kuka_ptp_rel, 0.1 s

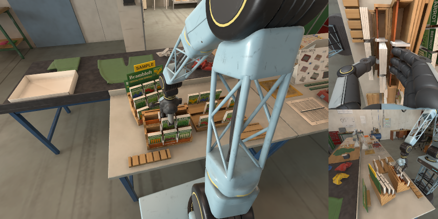R joints 8 14 9 131 -5 33 12, 539 2 195, 5 -1 -100, 99 -12 5, 41, tips 0 -33 176, 30 31 178, 0 31 178, -30 32 178. Torso joints 507. Base. Camera 17 181 858, 66 -19 -73, -28 -96 0

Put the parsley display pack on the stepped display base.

PTP_REL {A1 1.00, A2 -0.70, A3 -0.13, A4 -1.21, A5 0.58, A6 1.93, A7 -1.64}
GRIP(41.5)
